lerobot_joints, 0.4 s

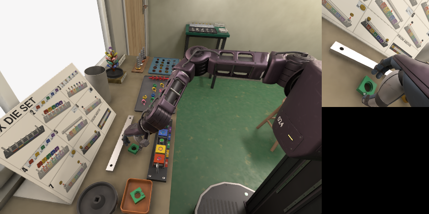R joints 88 18 -112 87 50 -71 103, 581 -35 36, 0 1 -100, 95 -32 -1, 44, tips 12 11 105, 20 68 105, 5 67 105, -8 34 55, -18 33 50. Torso joints 603. Camera 444 370 568, 7 -77 -63, -99 -12 3
{"j1.pos": 88.3, "j2.pos": 17.7, "j3.pos": -111.9, "j4.pos": 86.5, "j5.pos": 50.4, "j6.pos": -70.8, "j7.pos": 102.5, "grip.pos": 54, "thumb_x.pos": 12.3, "thumb_y.pos": 11.1, "thumb_z.pos": 104.6, "index_x.pos": 20.3, "index_y.pos": 67.7, "index_z.pos": 105.4, "middle_x.pos": 5.2, "middle_y.pos": 67.5, "middle_z.pos": 105.2, "ring_x.pos": -8.3, "ring_y.pos": 33.5, "ring_z.pos": 55.4, "little_x.pos": -17.7, "little_y.pos": 33.2, "little_z.pos": 49.5, "t1.pos": 603.4}

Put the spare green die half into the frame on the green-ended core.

{"j1.pos": 89.5, "j2.pos": 17.2, "j3.pos": -113.9, "j4.pos": 85.7, "j5.pos": 51.8, "j6.pos": -70.7, "j7.pos": 104.1, "grip.pos": 55, "thumb_x.pos": 12.4, "thumb_y.pos": 11.7, "thumb_z.pos": 104.6, "index_x.pos": 20.2, "index_y.pos": 68.1, "index_z.pos": 105.4, "middle_x.pos": 5.2, "middle_y.pos": 67.4, "middle_z.pos": 105.1, "ring_x.pos": -8.3, "ring_y.pos": 33.6, "ring_z.pos": 55.4, "little_x.pos": -17.7, "little_y.pos": 33.2, "little_z.pos": 50.5, "t1.pos": 603.5}
